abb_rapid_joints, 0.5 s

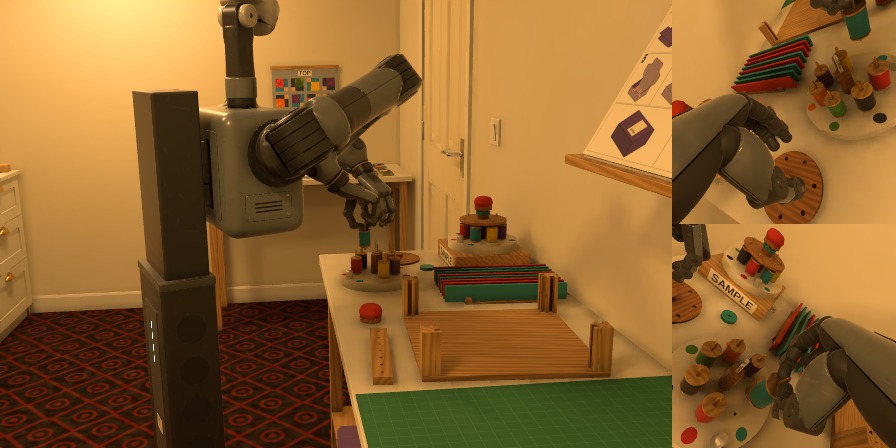R joints 116 11 -99 95 -104 84 -51, 411 130 152, 9 -4 -99, 94 -34 10, 0, tips 17 35 108, 24 51 109, 6 45 63, -14 43 56. L joints 68 87 -94 86 -34 50 94, 539 312 128, 0 0 -100, -34 94 0, 44, tips 17 -17 123, 26 -77 124, 6 -77 124, -13 -40 66. Torso joints 660. Base. Camera -429 -1401 560, 43 88 -22, 90 -45 -2
T_ROB_R: MoveAbsJ [116.1,10.8,-99.1,94.8,-103.8,84.2,-51.2], vmax, fine, tool0;
T_ROB_R: g_MoveTo 0.0;
T_ROB_R: Set_thumb [16.8,34.6,107.7];
T_ROB_R: Set_index [24.3,50.8,108.9];
T_ROB_R: Set_middle [5.6,45.1,63.2];
T_ROB_R: Set_ring [-13.6,43.0,56.1];
T_ROB_L: MoveAbsJ [68.4,87.2,-94.4,86.4,-34.0,49.7,93.7], vmax, fine, tool0;
T_ROB_L: g_MoveTo 43.5;
T_ROB_L: Set_thumb [17.0,-16.8,123.3];
T_ROB_L: Set_index [26.3,-76.8,124.4];
T_ROB_L: Set_middle [5.6,-77.0,124.1];
T_ROB_L: Set_ring [-13.1,-40.4,66.4];
Set_torso [659.6];
Set_base [0.0,0.0,0.0];

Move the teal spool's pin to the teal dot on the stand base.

T_ROB_R: MoveAbsJ [111.6,4.7,-103.6,90.8,-107.6,81.8,-47.0], vmax, fine, tool0;
T_ROB_R: Set_thumb [19.2,40.8,105.4];
T_ROB_R: Set_index [23.3,45.3,105.7];
T_ROB_R: Set_middle [5.6,45.1,63.1];
T_ROB_R: Set_ring [-13.4,42.5,56.5];
T_ROB_L: MoveAbsJ [63.4,69.4,-94.3,64.2,-29.1,50.9,86.1], vmax, fine, tool0;
T_ROB_L: g_MoveTo 44.1;
T_ROB_L: Set_thumb [17.1,-16.8,123.2];
T_ROB_L: Set_index [26.2,-76.8,124.4];
T_ROB_L: Set_ring [-13.3,-40.6,65.8];
